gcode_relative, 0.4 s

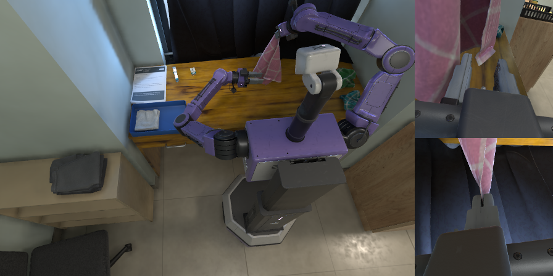R 550 -47 436, 59 17 -79, -28 96 0, 2. L 519 5 192, -5 -99 -10, -100 5 0, 32. Base. Camera -342 318 1179, 47 0 -88, -8 -100 -4

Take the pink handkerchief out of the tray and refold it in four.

T1 G91 G1 X0.0 Y0.0 Z0.0 A0.0 B0.0 C0.0 S0.0
T2 G91 G1 X-1.2 Y-13.9 Z0.4 A-0.1 B0.1 C-1.5 S31.9
